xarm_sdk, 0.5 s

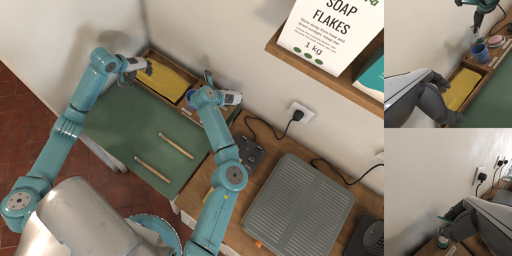R 738 -178 124, 56 12 -82, 18 -98 -2, 6, tips 16 35 124, 24 54 126, 5 58 125. L 651 174 163, -1 1 -100, -90 43 1, 62, tips 15 -8 124, 21 -85 125, 4 -86 125. Base. Camera 154 -203 1106, 37 11 -92, 35 -93 3
right.set_servo_cartesian([738.1, -178.2, 124.4, -178.8, -35.1, 9.6])
right.set_gripper_position(54)
right.move_thumb(16.5, 34.7, 124.3)
right.move_index(23.9, 54.0, 125.8)
right.move_middle(4.7, 57.6, 125.0)
left.set_servo_cartesian([650.9, 173.8, 162.6, 179.5, 0.1, -115.7])
left.set_gripper_position(552)
left.move_thumb(15.2, -8.1, 124.4)
left.move_index(21.1, -85.4, 125.4)
left.move_middle(4.3, -85.5, 125.4)
base.move(0.0, 0.0, 0.0)

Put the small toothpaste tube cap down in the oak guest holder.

right.set_servo_cartesian([738.1, -178.1, 113.6, -178.9, -35.2, 9.6])
right.set_gripper_position(0)
right.move_thumb(20.7, 58.8, 115.1)
right.move_index(19.9, 37.0, 117.8)
right.move_middle(4.8, 49.3, 121.1)
left.set_gripper_position(551)
left.move_thumb(15.0, -8.7, 124.0)
left.move_index(21.1, -85.2, 125.4)
left.move_middle(3.8, -85.9, 125.5)
base.move(-0.1, -0.1, 0.0)
